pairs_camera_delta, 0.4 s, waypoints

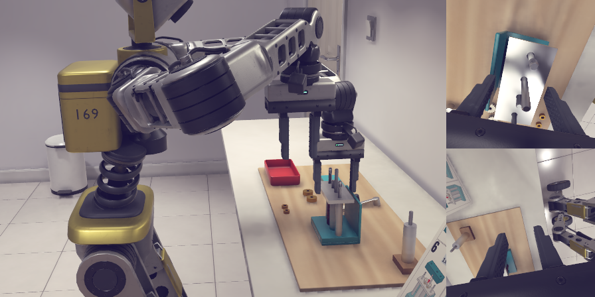R 130 4 964, 3 96 29, -100 5 -5, 37. L 252 87 1266, 3 95 30, -100 4 -4, 69. Base. Camera 581, -3 -96 -29

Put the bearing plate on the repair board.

L: position x=+0 y=+0 z=+0 grip=-23
